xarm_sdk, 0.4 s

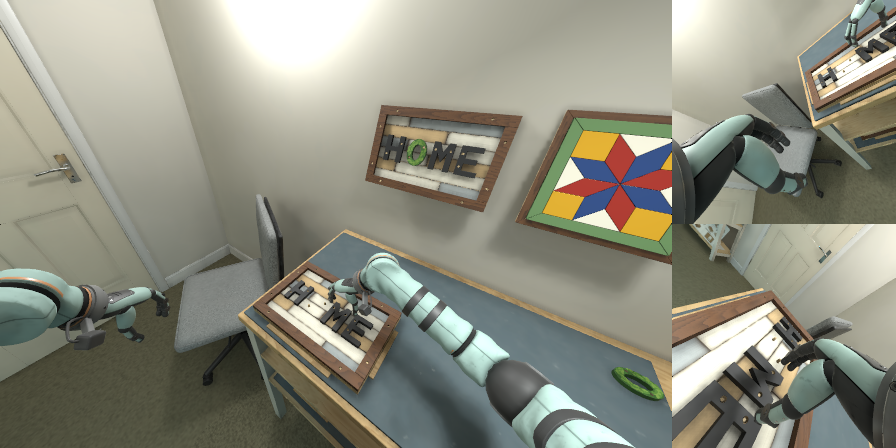R 563 -14 72, 0 -1 -100, 59 81 0, 65, tips 12 0 105, 18 78 105, 3 79 105. L 415 376 204, 0 0 -100, -98 17 0, 41, tips 13 -12 105, 18 -66 105, 3 -66 106. Base. Head 0 27. Camera 140 12 622, 84 -1 -54, 0 -100 1
right.set_servo_cartesian([562.6, -14.1, 72.0, -179.7, 0.2, 144.1])
right.set_gripper_position(690)
right.move_thumb(12.5, 0.4, 104.7)
right.move_index(17.6, 78.1, 105.3)
right.move_middle(3.2, 78.7, 105.2)
left.set_servo_cartesian([415.1, 376.4, 204.0, 180.0, -0.1, -100.1])
left.set_gripper_position(437)
left.move_thumb(12.7, -12.4, 104.6)
left.move_index(18.0, -66.5, 105.5)
left.move_middle(3.2, -66.4, 105.7)
base.move(0.0, 0.0, 0.0)
head.move(-0.1, 27.2)

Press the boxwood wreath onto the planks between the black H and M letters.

right.set_servo_cartesian([559.9, -21.0, 73.8, -180.3, 0.1, 144.1])
right.set_gripper_position(687)
right.move_thumb(12.3, 0.4, 104.8)
right.move_index(17.4, 78.5, 105.3)
right.move_middle(3.0, 79.1, 105.2)
left.set_servo_cartesian([411.4, 368.1, 208.9, 180.1, 0.4, -100.1])
left.set_gripper_position(441)
left.move_index(17.9, -66.6, 105.5)
base.move(-36.4, -83.5, -0.3)
head.move(0.0, 27.3)
